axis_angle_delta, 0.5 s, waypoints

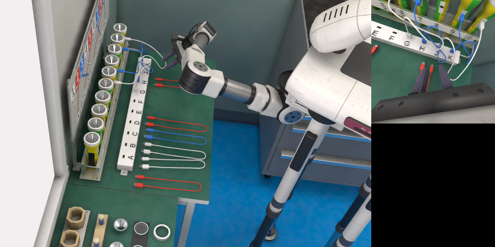R 775 -58 885, 51 31 -80, 78 -55 29, 28. Base. Camera 24 1297 2285, 28 -60 -75, -84 -53 12

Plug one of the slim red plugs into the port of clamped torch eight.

position: 0.2 -0.6 -6.4; rotation: 0.48 0.39 -0.78 27.6
